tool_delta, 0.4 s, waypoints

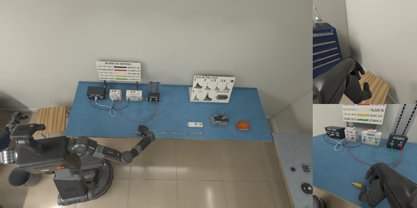R -87 1678 631, -55 84 0, 0 0 100, 10, tips 17 29 107, 18 65 108, 6 44 74, -10 40 66, -21 39 60. L -1096 1538 716, 26 77 59, 92 0 -40, 14, tips 17 -27 106, 17 -67 108, 7 -44 74, -10 -41 66, -21 -39 59. Base. Camera 1710, 5 87 49, 100 -5 0

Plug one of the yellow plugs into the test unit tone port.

R496501539500494501499t500499500i500500500m500500500r500500500l500500500 L500500500500500500501t500501501i500500500m500500500r500500500l500500500 B500500500
